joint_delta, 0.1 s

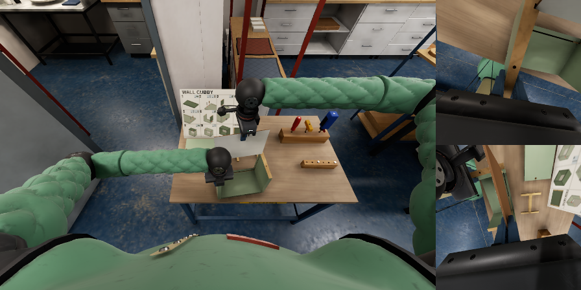R joints 78 44 -92 132 76 -89 -10, 542 -99 336, 0 -2 -100, 99 14 0, 2. L joints 44 32 -85 129 47 -98 101, 424 -5 154, 0 0 -100, 15 -99 0, 16. Torso joints 890. Base. Head 0 54. Camera 136 -1 859, 57 0 -82, 0 -100 0

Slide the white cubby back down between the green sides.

R499499500500500500501498 L498503501501498509497484 B500500500
